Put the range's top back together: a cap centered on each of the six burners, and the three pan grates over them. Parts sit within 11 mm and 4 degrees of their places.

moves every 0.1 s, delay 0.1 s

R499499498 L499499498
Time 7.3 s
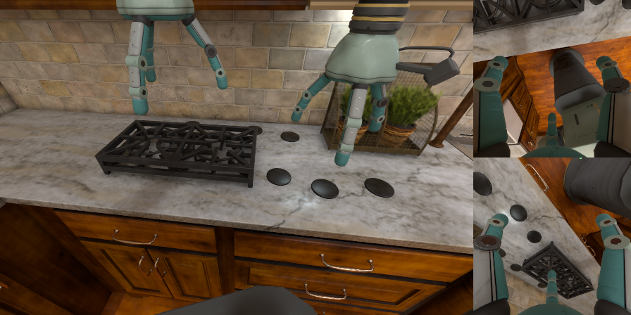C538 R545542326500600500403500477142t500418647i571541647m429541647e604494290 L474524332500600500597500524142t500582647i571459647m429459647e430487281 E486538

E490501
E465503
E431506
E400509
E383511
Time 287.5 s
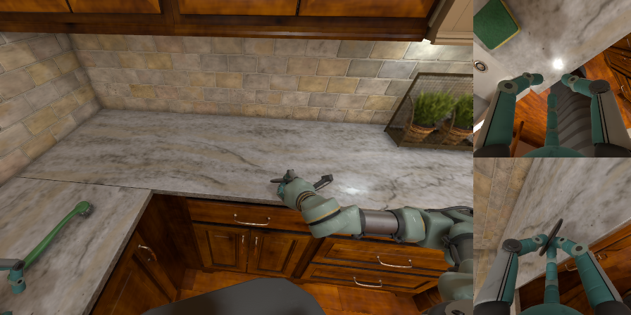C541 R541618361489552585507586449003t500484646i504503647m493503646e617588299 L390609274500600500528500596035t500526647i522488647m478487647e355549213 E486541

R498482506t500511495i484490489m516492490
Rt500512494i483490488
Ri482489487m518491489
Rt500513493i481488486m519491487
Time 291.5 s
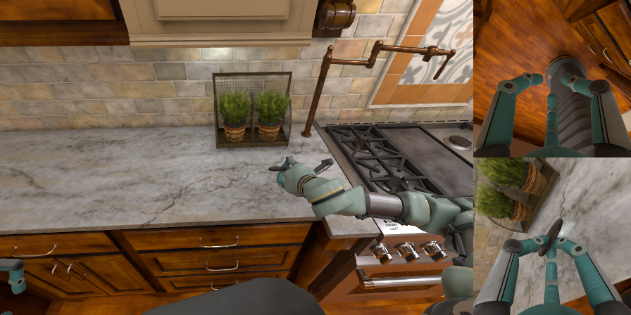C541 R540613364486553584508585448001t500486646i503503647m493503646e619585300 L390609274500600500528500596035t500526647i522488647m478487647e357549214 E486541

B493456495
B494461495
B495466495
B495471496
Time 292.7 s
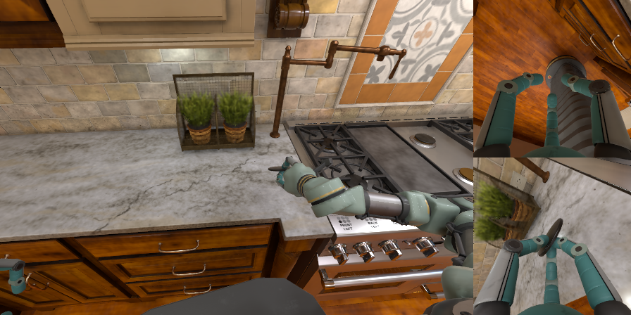C541 R541613364487553584508585448001t500486646i503503647m493503646e619586300 L390610274500600500528500596035t500526647i522488647m478487647e357549214 E486541

B497479497
B496474497
B495469496
B494464495
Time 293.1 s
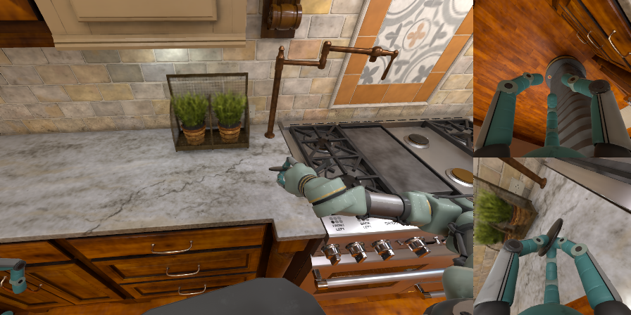C541 R541613364487553584508585448001t500486646i503503647m493503646e620585300 L391609274500600500528500596035t500526647i522488647m478487647e357549214 E486541

B493459494
B493454494
B492450494
B491446493
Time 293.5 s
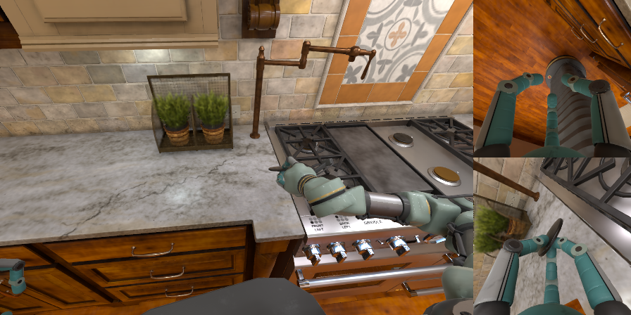C541 R541613364487553584508585448001t500486646i503503647m493503646e621585300 L391610274500600500528500596035t500526647i522488647m478487647e359549214 E486541

B490442493
B490439492
B490436492
B489433491
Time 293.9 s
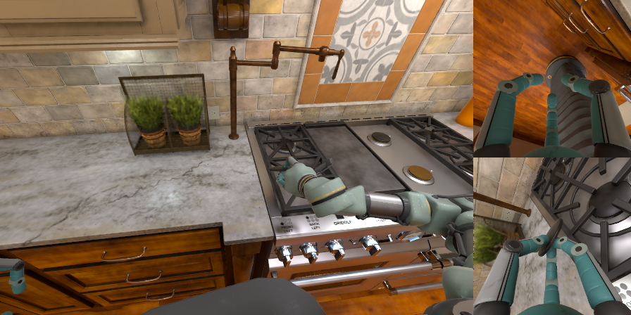C541 R541613363487553584508585448001t500486646i503503647m493503646e621585300 L390609274500600500528500596035t500526647i522488647m478487647e359549214 E486541

B489430491
B488428491
B488426490
B487425490
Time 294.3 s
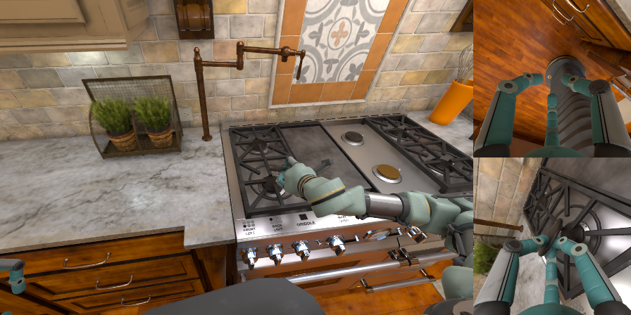C541 R541613363487553584508585448001t500486646i503503647m493503646e622585300 L390610274500600500528500596035t500526647i522488647m478487647e359549214 E486541

B487424490
B487424491
B488424490
B488424490
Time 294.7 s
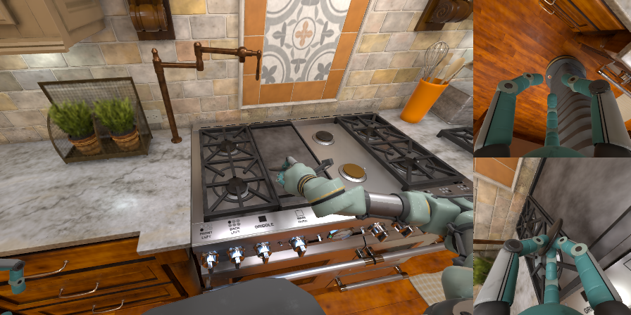C541 R540613363486553584508585448001t500486646i503503647m493503646e621585300 L390609274500600500528500596035t500526647i522488647m478487647e359549214 E486541

B488425490
B488426491
B488427491
B488429491
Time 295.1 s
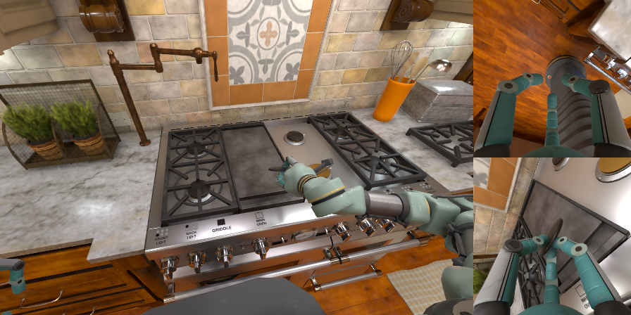C541 R540613363486553584508585448001t500486646i503503647m493503646e621585300 L390609274500600500528500596035t500526647i522488647m478487647e359549214 E486541

B488432491
B489435491
B490437492
B491440492
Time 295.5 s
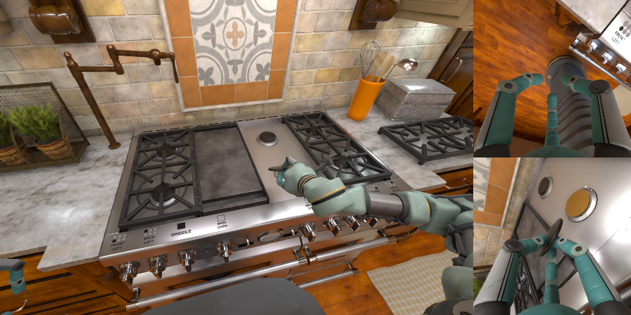C541 R540613364486553584508585448001t500486646i503503647m493503646e620585300 L390609274500600500528500596035t500526647i522488647m478487647e358549214 E486541

B491444493
B491448493
B492453494
B493457494
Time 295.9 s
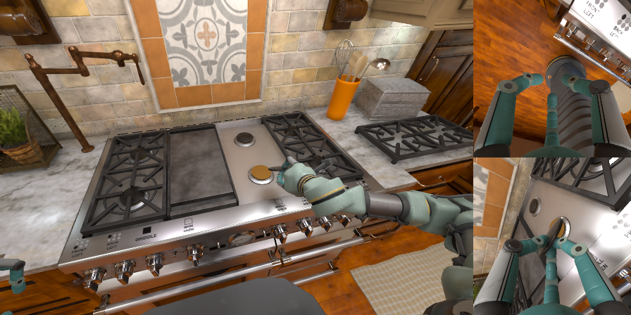C541 R540613363486553584508585448001t500486646i503503647m493503646e619585300 L390609274500600500528500596035t500526647i522488647m478487647e357549213 E486541

B494462495
B495466496
B496472497
B496477497
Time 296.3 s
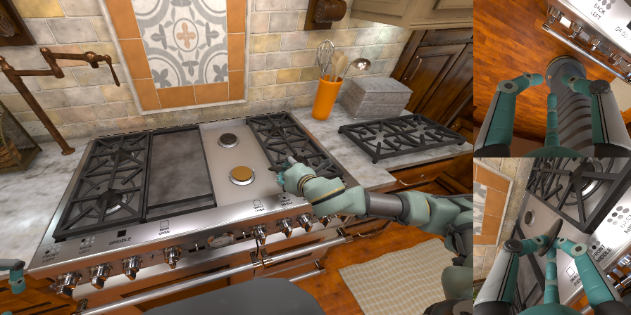C541 R540613364486553584508585448001t500486646i503503647m493503646e618586300 L390609274500600500528500596035t500526647i522488647m478487647e356549214 E486541

B497482497
B498488498
B499494499
hold
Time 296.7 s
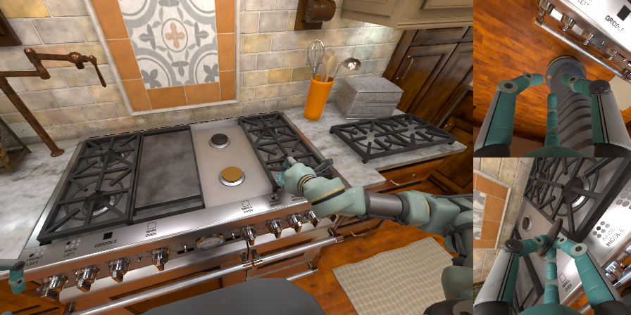C541 R540613364486553584508585448001t500486646i503503647m493503646e616586300 L390609274500600500528500596035t500526647i522488647m478487647e354549213 E486541

hold
hold
hold
hold
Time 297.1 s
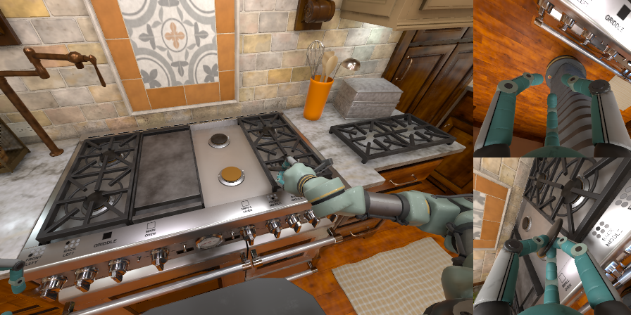C541 R540613364487553584508585448001t500486646i503503647m493503646e618585300 L390610274500600500528500596035t500526647i522488647m478487647e356549213 E486541

hold
R485503500501499500500
R466507501501497500500
R445513503501495500500
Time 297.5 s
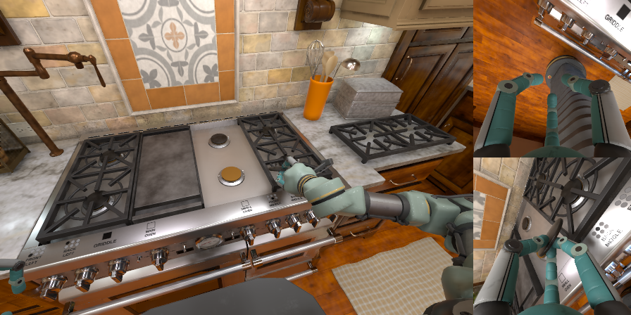C541 R538613364486552584509585448001t500486646i503503647m493503646e613588302 L390609274500600500528500596035t500526647i522488647m478487647e355549213 E486541

R436515505502495500500
R432518506502495501500
R433519509502495501500
R441521516502495501500
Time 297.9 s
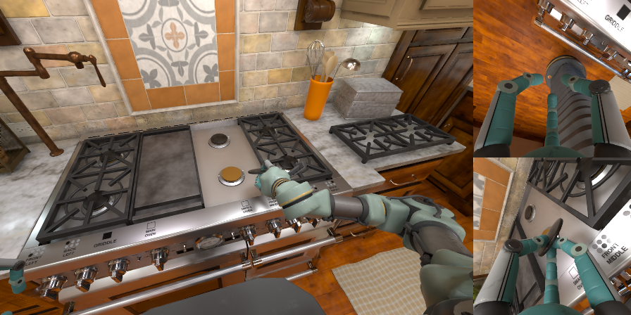C541 R518619366481551584511586450001t500486646i503503647m493503646e596600310 L390610274500600500528500596035t500526647i522488647m478487647e355549213 E486541

R451523523
R466525531501497500500
R479526535
R490528528
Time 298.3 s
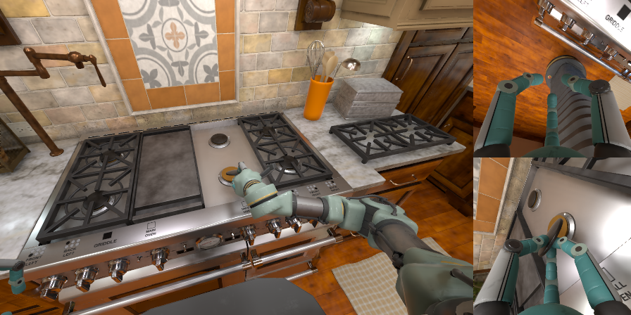C541 R501627374478550584513587452001t500486646i503503647m493503646e583604315 L390610274500600500528500596035t500526647i522488647m478487647e356549213 E486541

R497528516
R501528503
R503524497
R504522494
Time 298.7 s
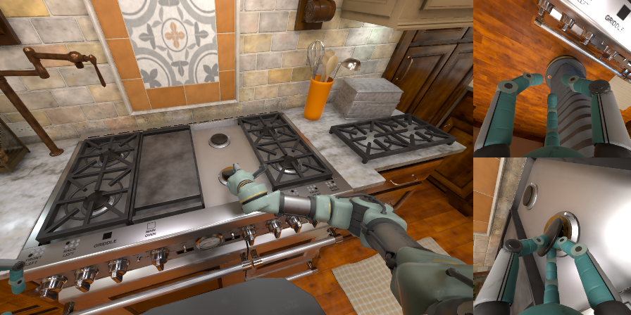C541 R499637380477550584513587452001t500487645i503503647m493503646e581606313 L390610274500600500528500596035t500526647i522488647m478487647e355549213 E486541

R503519494i474483477
R503513495t500517491
Rt500515493i476484480m523487482
R502503499t500510496i481487485m519489487
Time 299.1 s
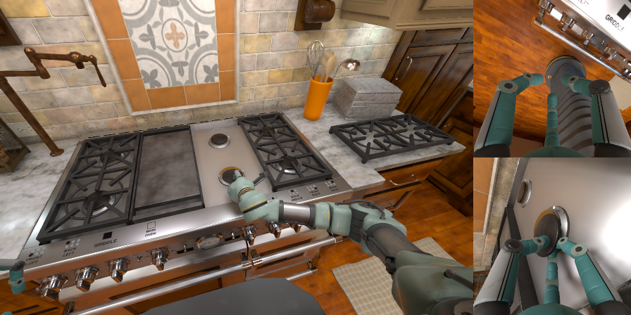C541 R500642378477549584513587453001t500488644i503504647m493504647e582608312 L390610274500600500528500596035t500526647i522488647m478487647e355549214 E486541

Rt500506498i486489490m514492491
Rt500502500i491493494m508495495
Ri492493495
Rt500502500i494494495m506496496
R502500500t500498501i503500498m499500498
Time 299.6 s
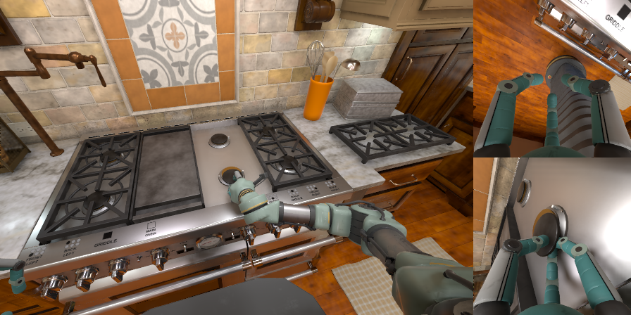C541 R500642378477549584513587453003t500486645i504504648m492505647e582608312 L390610274500600500528500596035t500526647i522488647m478487647e355549214 E486541

R502499500t500493501i512505499m491505499
R502497500t500492501i515507499m488507500
R502496499t500493501i516508500m487508501
R502496498t500497500i513507500m488507501
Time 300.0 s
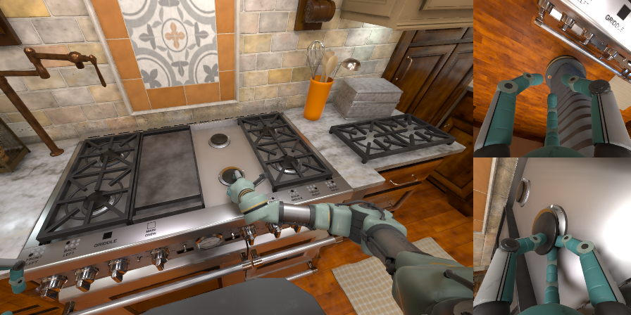C541 R500642378477550584513587452019t500478646i514508646m486508645e582608312 L390610274500600500528500596035t500526647i522488647m478487647e355549213 E486541

R502498497i510506500m491506501
R502498497i503502501m493505501
R502499493i498499501
R504499488m501500501
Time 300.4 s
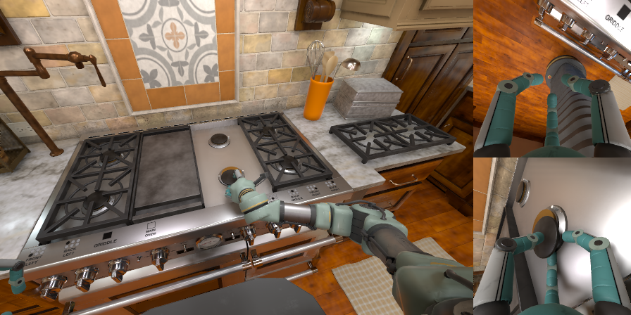C541 R500642377477550584513587452036t500477646i524514646m476514646e582608312 L390610274500600500528500596035t500526647i522488647m478487647e355549213 E486541

R506499482i497498500m504498500
R507499480i498499500m505498500
R505496482m504498500
R501492488m502499500
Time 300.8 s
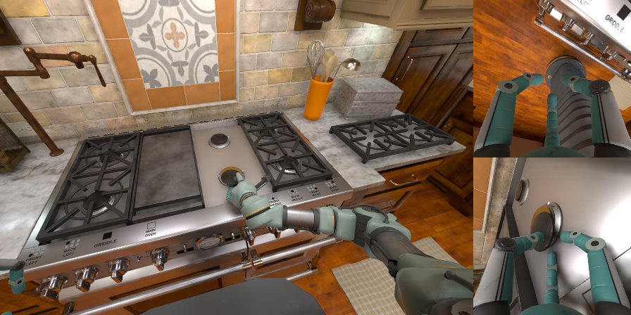C541 R502642372477550584513587452031t500477646i521512647m479512647e585609309 L390610274500600500528500596035t500526647i522488647m478487647e355549213 E486541

R497491497
R495492508
R494495516
R495498520m499500500
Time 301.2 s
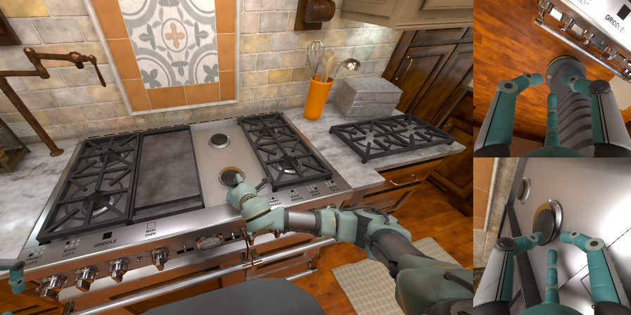C541 R501640372477550584513587452030t500477646i520511647m481511647e583609311 L390610274500600500528500596035t500526647i522488647m478487647e355549213 E486541

R495499520
R496498520
R497498515
R499498509
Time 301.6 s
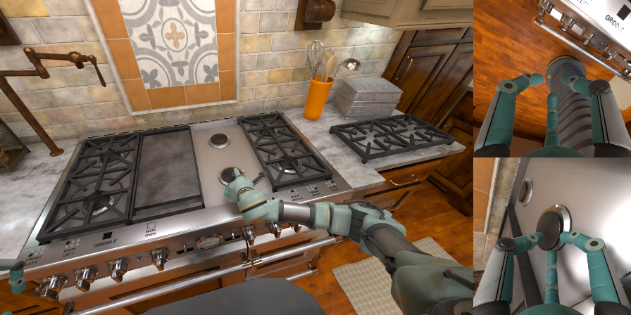C541 R499640379477550584513587452030t500477646i520511647m480512647e580607313 L390610274500600500528500596035t500526647i522488647m478487647e355549213 E486541

R502494495
R507487478
R512474461
R517461450499500500500e518499492
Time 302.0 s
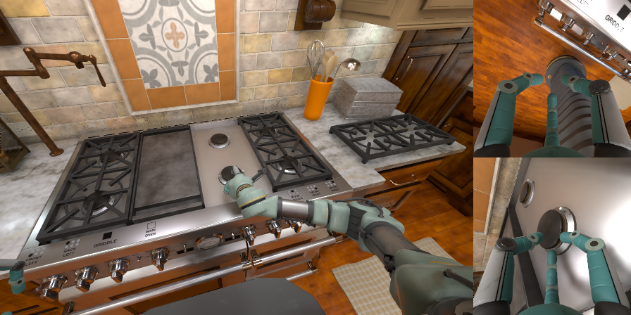C541 R499637376477550584513587452030t500477646i520512647m480511647e583607312 L390610274500600500528500596035t500526647i522488647m478487647e356549213 E486541

R523452445494498497500
R531451444487495493500
R537456449480491490500
R540463458475488487500e533445519
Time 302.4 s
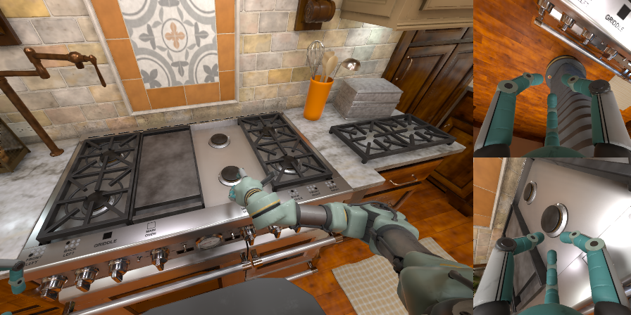C541 R507623359477558578518582445030t500477646i520512647m480511647e590603312 L390610274500600500528500596035t500526647i522488647m478487647e355549213 E486541

R542469464472487485500e536430522
R546471464469486483500e538423518
R550472458467486482500e536425509
R553471450465485482500
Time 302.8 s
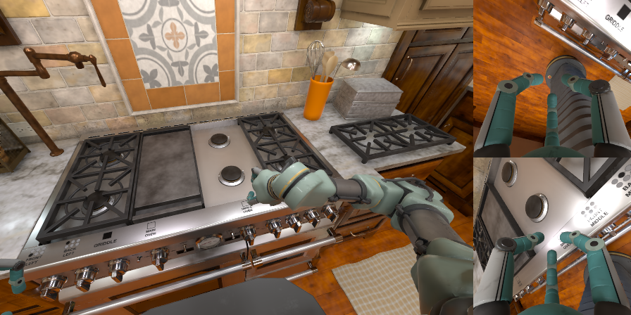C541 R520614346479582553539557428030t500477646i520512647m480511647e602580317 L390610274500600500528500596035t500526647i522488647m478487647e355549213 E486541

R552471446465485483500
R545474451469487485500
R535479463475490488500
R521487478484494492500
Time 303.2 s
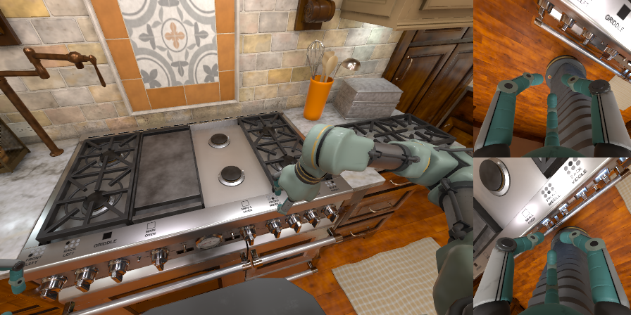C541 R536606329490598517559520422030t500477646i520512647m480511647e611562315 L390609274500600500528500596035t500526647i522488647m478487647e355549213 E486541

hold
hold
R501498498499500500500
R501498499
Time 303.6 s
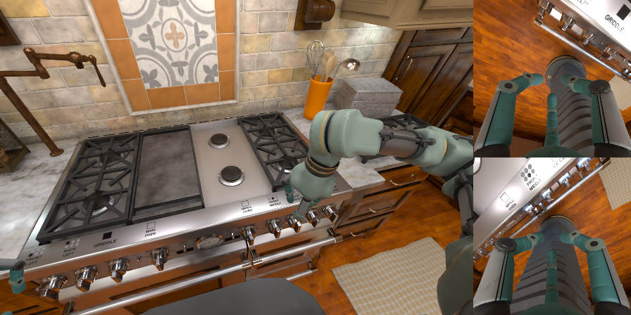C541 R540604325495600507563509422030t500477646i520512647m480511647e612560315 L390610274500600500528500596035t500526647i522488647m478487647e355549213 E486541

hold
R501499499
B500498500
B501494499
